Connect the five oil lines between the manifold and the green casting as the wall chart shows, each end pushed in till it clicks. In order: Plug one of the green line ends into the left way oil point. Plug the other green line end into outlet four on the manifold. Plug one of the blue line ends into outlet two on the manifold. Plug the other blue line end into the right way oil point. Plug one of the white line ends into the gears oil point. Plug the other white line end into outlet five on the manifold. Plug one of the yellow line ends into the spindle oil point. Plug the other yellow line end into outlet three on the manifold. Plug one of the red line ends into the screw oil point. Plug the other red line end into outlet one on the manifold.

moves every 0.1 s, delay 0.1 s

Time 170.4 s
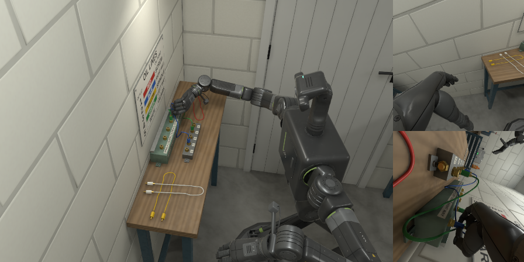C543 R470800609406534491508494400000t516537604i518558609m506545563r490542556l478542551e586791623 L535758392498594534600500507096t515512623i521394624m504394625r487393622l472396602e627751361

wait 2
Rt504520489i505478484m500500501r500501500
Rt503509496i503488492m500499505r500499504l500500502
Rt502497502i500502498m500500506r500498508l501498504
Rt501492502i497507499m500498508r500499506l501497507
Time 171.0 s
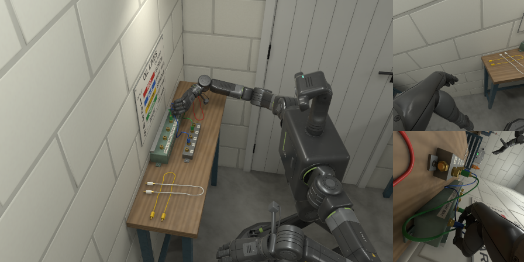C543 R470799609406533491508494400000t518536605i524558609m506544566r490542558l478542552e586791623 L535758391497594534600500507096t515512623i521394624m504394625r487393622l472396602e628751361

Rt499491502i493508498m500500507r500500503
Rt499493501i496506499m500500505r500500502l500499504
Rt499498500i498502500r500500502
Rt500501500i500500501r500500502
